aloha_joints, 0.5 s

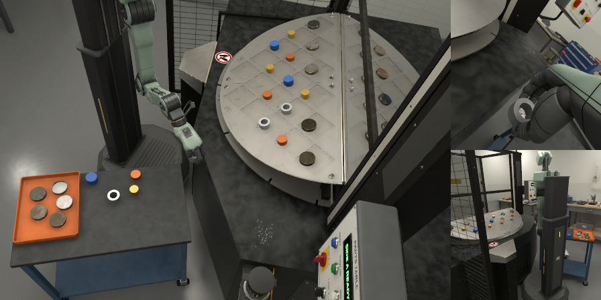R joints 39 -4 130 7 -83 -8, 459 -255 886, 10 -5 -99, 86 -50 12, 45, tips 20 21 149, 32 85 150, 9 86 150, -14 52 67. Torso joints 624. Base. Camera 842 -1142 2292, -15 56 -81, 92 39 9
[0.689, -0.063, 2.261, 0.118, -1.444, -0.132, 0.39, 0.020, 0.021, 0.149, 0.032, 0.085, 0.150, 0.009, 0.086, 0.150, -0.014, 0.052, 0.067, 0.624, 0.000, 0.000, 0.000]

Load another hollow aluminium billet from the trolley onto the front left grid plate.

[0.368, -0.074, 2.375, 0.018, -1.509, 0.000, 0.26, 0.023, 0.061, 0.138, 0.029, 0.067, 0.145, 0.008, 0.066, 0.143, -0.014, 0.052, 0.067, 0.624, 0.000, 0.000, 0.000]
